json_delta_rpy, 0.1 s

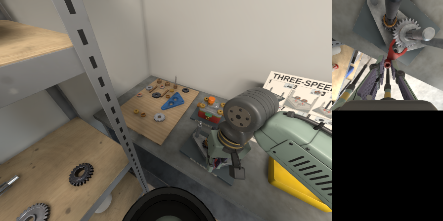R 416 -143 88, 0 0 -100, -1 -100 0, 16. Base. Head 3 44. Camera 238 4 493, 72 4 -69, 5 -100 0

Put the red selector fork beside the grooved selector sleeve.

{"arm": {"position": {"x": 1.7, "y": -1.3, "z": -0.4}, "rotation": {"roll": 0.0, "pitch": 0.0, "yaw": -0.2}, "grip": 0.07}}
